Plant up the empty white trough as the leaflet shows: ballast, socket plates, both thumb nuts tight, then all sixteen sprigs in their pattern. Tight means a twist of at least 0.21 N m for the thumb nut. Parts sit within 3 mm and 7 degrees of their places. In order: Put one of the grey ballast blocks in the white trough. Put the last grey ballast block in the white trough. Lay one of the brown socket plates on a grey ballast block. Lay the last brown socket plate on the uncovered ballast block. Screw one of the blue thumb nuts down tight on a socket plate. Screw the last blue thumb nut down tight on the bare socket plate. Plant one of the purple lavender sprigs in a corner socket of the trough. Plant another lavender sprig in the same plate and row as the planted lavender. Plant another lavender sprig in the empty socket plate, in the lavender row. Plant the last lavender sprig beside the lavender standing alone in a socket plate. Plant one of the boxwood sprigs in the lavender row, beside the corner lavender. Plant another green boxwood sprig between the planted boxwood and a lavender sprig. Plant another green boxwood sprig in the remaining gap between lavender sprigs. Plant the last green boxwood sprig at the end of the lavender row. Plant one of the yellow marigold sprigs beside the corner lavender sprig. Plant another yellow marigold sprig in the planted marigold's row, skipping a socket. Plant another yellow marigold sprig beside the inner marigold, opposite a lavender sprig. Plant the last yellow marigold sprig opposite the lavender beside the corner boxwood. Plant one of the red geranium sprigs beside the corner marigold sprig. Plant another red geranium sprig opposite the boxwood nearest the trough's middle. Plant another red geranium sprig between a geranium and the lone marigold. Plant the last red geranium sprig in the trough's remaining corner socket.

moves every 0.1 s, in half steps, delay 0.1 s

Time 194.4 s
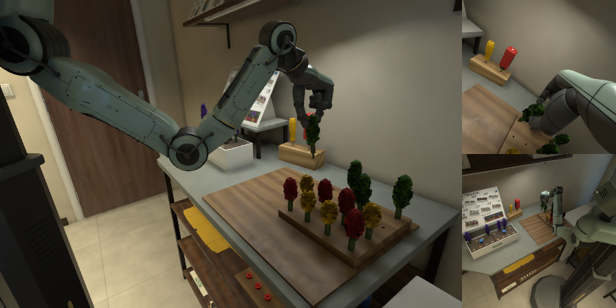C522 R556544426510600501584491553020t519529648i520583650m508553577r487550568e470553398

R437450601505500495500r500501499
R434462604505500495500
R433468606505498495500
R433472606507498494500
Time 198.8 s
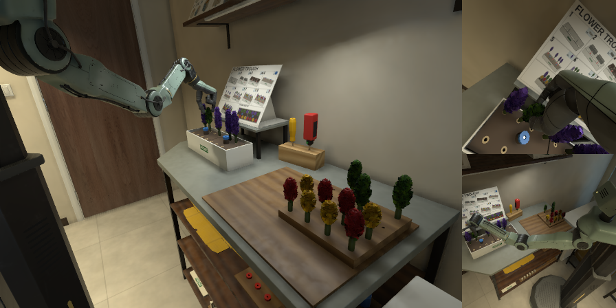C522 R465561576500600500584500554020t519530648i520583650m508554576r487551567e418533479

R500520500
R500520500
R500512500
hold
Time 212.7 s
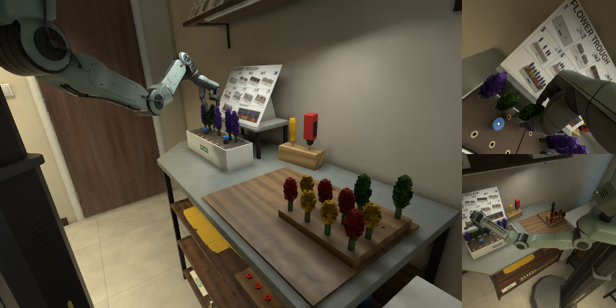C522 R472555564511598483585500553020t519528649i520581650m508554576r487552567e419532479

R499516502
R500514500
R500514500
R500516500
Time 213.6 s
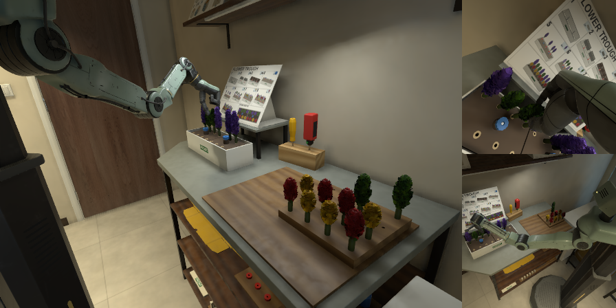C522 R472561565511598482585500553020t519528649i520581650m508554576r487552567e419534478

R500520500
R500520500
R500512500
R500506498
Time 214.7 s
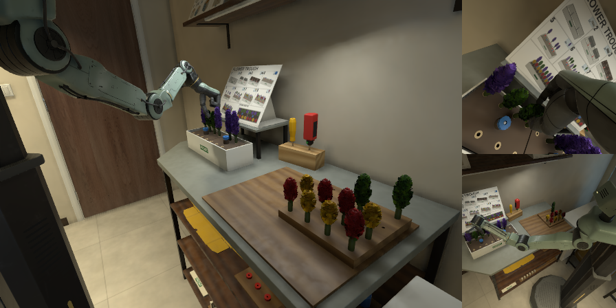C522 R472564565511598483585500553021t519528649i520582650m508554576r487552567e419535477

Rt500499500i500501500
R500494500i500501500
R500472500t500495500i500505500m500500501r500500501
R501444498t500493500i499509500m500499506r500498506
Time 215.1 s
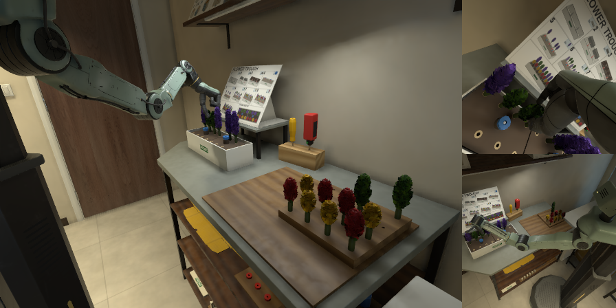C522 R472562565511598483585500553025t519525649i520584650m508554576r487552567e419534478

R510418483t500495500m500500507r500497508
R524408462500498500500t500498500m500500507r500497508
R542428433500496500500i500501500m500500507r500499506
R557456411498496500500m500499506r500500504
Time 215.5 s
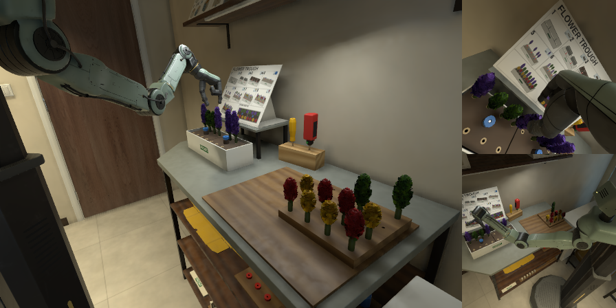C522 R477544556511598484584499555034t519520649i519592650m508554585r487548577e423533477

R564482399498494500500
R567496394498494500500
R567508390498494500500m500500501r500500501
R567514390498494500500
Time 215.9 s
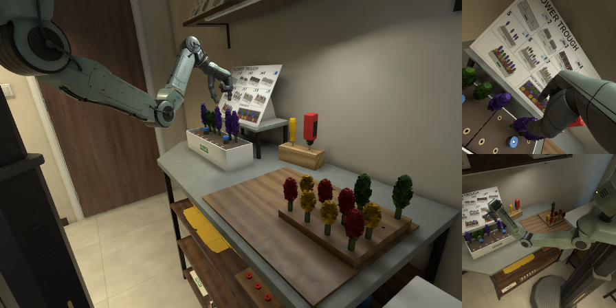C522 R491542533512598484581499559033t519520649i519592650m508553589r487549579e433544466

R567518390498496500500
R567520390498496500500
R567520392498494500500
R567520392498494500500
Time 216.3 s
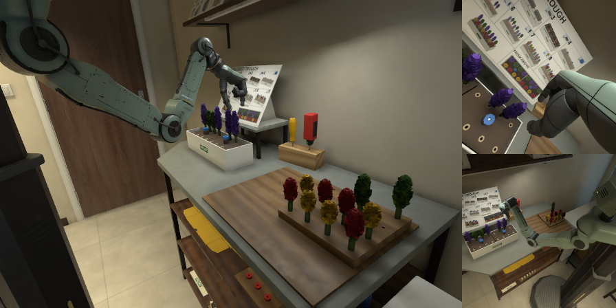C522 R506546508513598485578499562033t519520649i519592650m508553589r487549580e441554451

R567518392498494500500
R565518392498494500500
R565518392498496500500
R565518392498496500500
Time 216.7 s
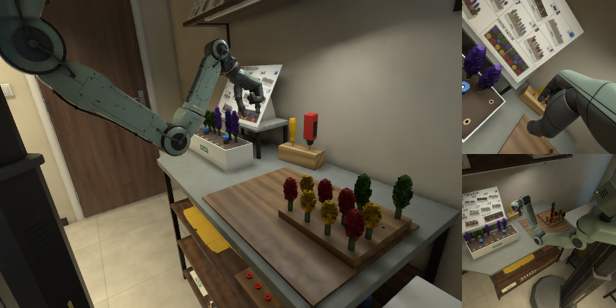C522 R519550487514598484575500566033t519520649i519592650m508553589r487549580e447558439

R565520392500494500500
R566518394500494500500
R565518392500494500500
R565518392500494500500
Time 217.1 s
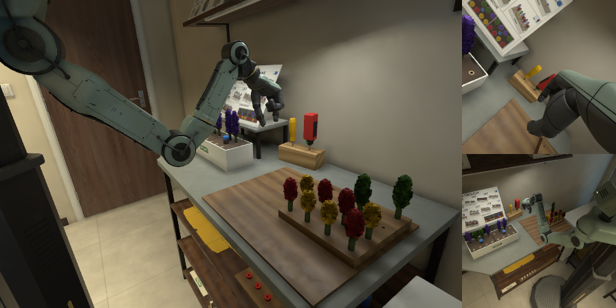C522 R536554460515598485572500570033t519520649i519592650m508553589r487549580e456561420

R565518392500496500500
R566516394500496500500
R566518394500494500500
R565518392500494498500
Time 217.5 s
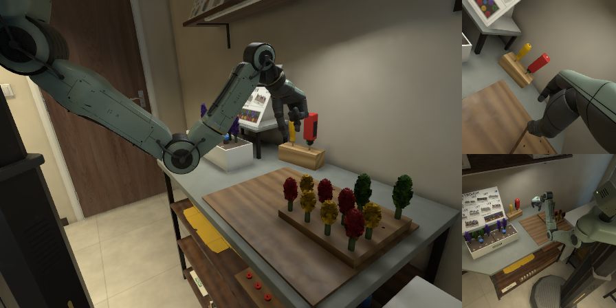C522 R550559436515598486569500573033t519520649i519592650m508553589r487549580e462559406

R565518392500494498500
R565518392500494500500
R565518392500494498500
R564516395500496498500
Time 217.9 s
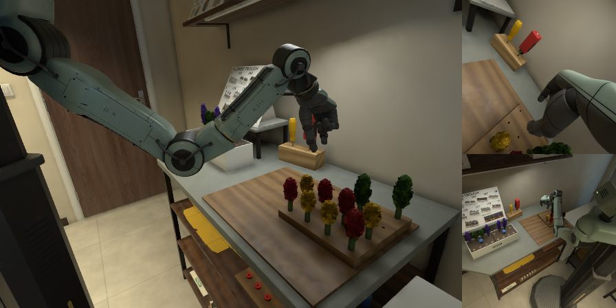C522 R563562414515598487565500576033t519520649i519592650m508553589r487549580e467556395

R562516397500496498500
R559516402500494498500
R549512421
R534508445500498498500
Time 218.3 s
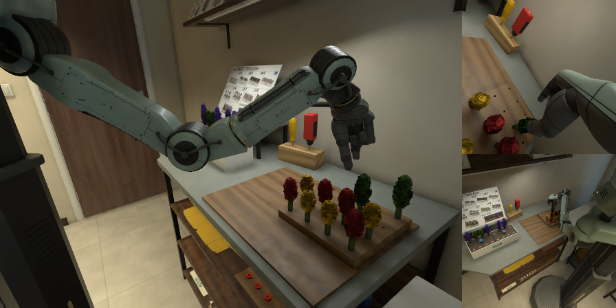C522 R577566392516598487562500578033t519520649i519592650m508553589r487549580e475547383

R518504471
hold
hold
hold
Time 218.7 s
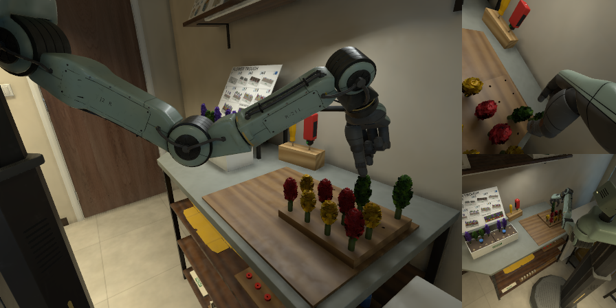C522 R580567386516598487562500579033t519520649i519592650m508553589r487549580e477542378

hold
hold
R500518500t500504500i500496500
R500534500t500506500i500494500
R500542500i500494500
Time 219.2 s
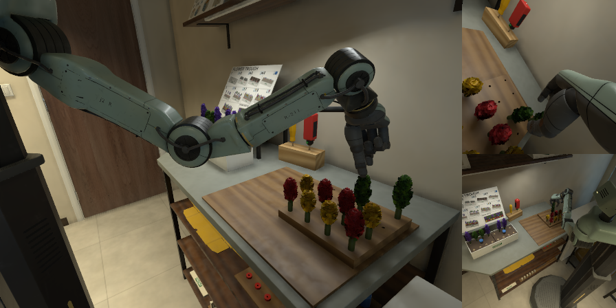C522 R580570386516598487562500579030t519522649i519590650m508553589r487549580e476543379

R498540500t500505500i500493500
R498530500t500504500i501493500
R500518500t500504500i501493500
Rt500505500i501493500
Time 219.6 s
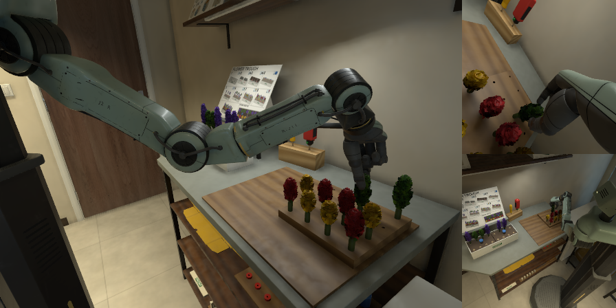C522 R580577386516598487562500579020t519528649i520582650m508553589r487549580e475546379

Rt500503499i500496499
Rt501508498i501491497m500500498r500500498
Rt502513497i502487496m500499496r500500496
R500498500t502514497
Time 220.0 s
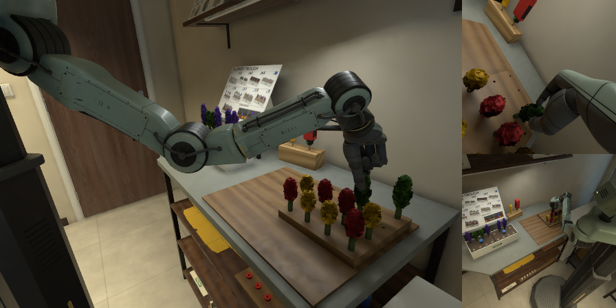C522 R580578386517598487562500579020t519528649i520580650m508553589r487549579e475546379

R498476500m500500496r500500496
R500450500m500500496r500500497
R500428500i502487497m500500496r500500497
R495420505500500498500m500500496r500501497
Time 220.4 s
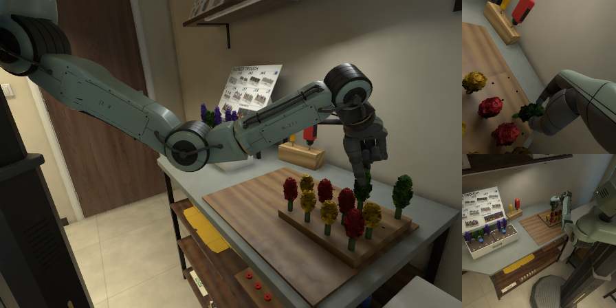C522 R580571386517598487562500579019t520528649i520580650m508552583r487549574e477543379

R481424531
R463432562500504498500m500500496r500501497
R447448589500506498500
R438462603502506500500m500501497r500501497
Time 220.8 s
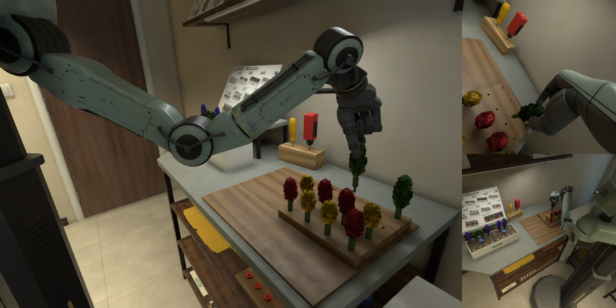C522 R576556393519597487563499578019t520529649i521580650m508552579r487550571e477543382

R436468605502506500500
R436470603501506498500
R434470604501506498500
R434470606501506498500
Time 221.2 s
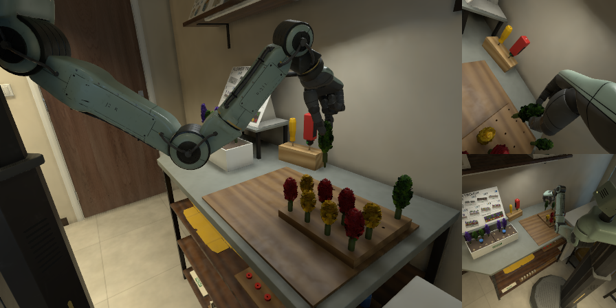C522 R561547418521597487567496574019t520529649i521580650m508553576r487551568e470552398

R434470606503506497500
R434468606503506497500
R436468603503506497500
R437468601505506495500
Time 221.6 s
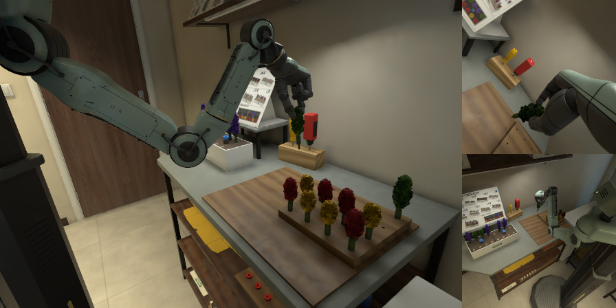C522 R546540442523596488570492571019t520529649i521580650m508553576r487551568e465555413

R436470601505506497500
R436468603505506497500
R436468603507506496500
R436468601507506496500
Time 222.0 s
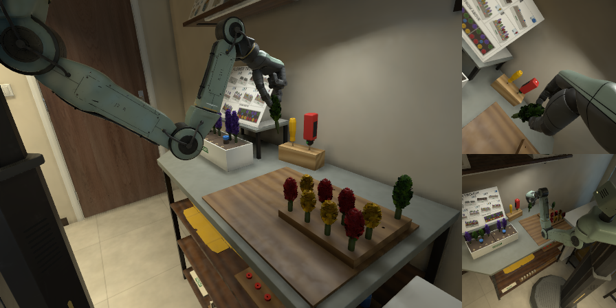C522 R532533465526596491574486566019t520529649i521580650m508553576r487551568e459555429

R437468601508506498500
R437468601506506501500
R437468601506504501500
R437468601506504501500
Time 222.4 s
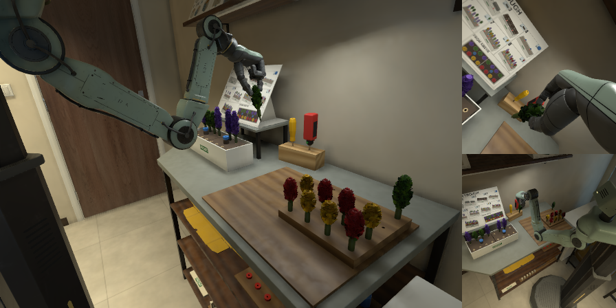C522 R518525488527596495577482562019t520529649i521580650m508553576r487551568e451550445

R436468601506506501500
R437468601506506501500
R438468603503506503500
R437468601501506506500
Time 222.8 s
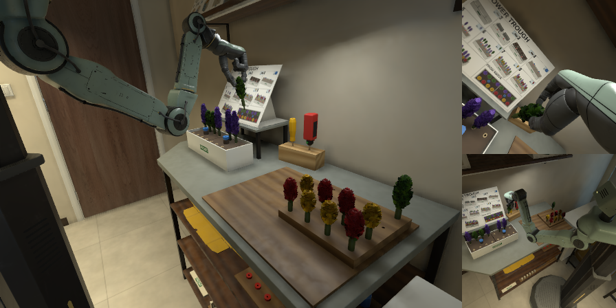C522 R506519508526596498579480558019t520529649i521580650m508553576r487551568e444545457

R438470603501504506500
R439480601499504506500
R445518589497504507500
R456560574497504505500
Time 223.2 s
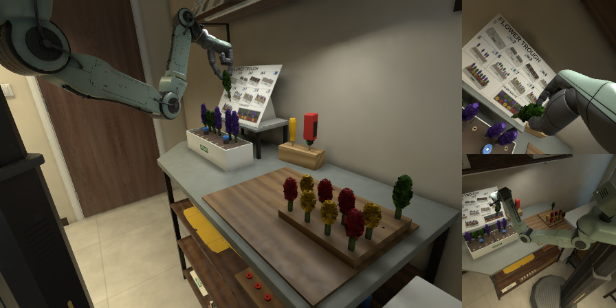C522 R490514534520598496583485554019t520529649i521580650m508553576r487551568e433532474

R476596545495502505500
R493618516495500505500
R502622501493500506500
R503614497491500506500
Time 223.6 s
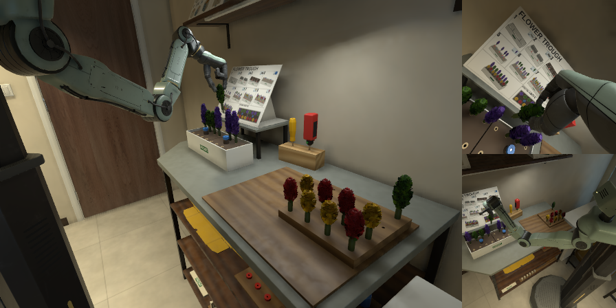C522 R485532542517598491584490553019t520529649i521580650m508553576r487551568e428539472

R502590500491500506500
R500564502489500507500
R500532502
hold
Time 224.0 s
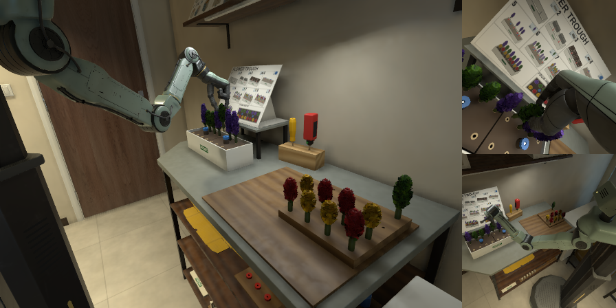C522 R485553542512598483585499553019t520529649i521580650m508553576r487551568e427545468

hold
hold
R501504498
R505510497
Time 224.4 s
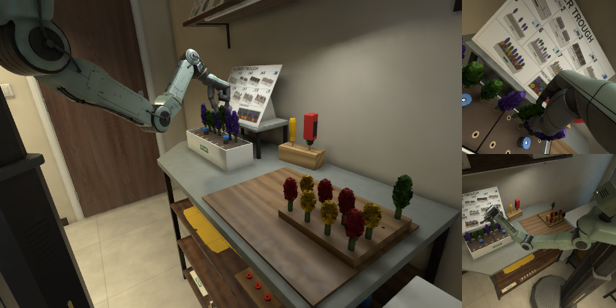C522 R485554542511598483585500553019t520529649i521580650m508553576r487551568e427545467

R503514497t503514497r500501499
R501516498
R500514500
R500514500
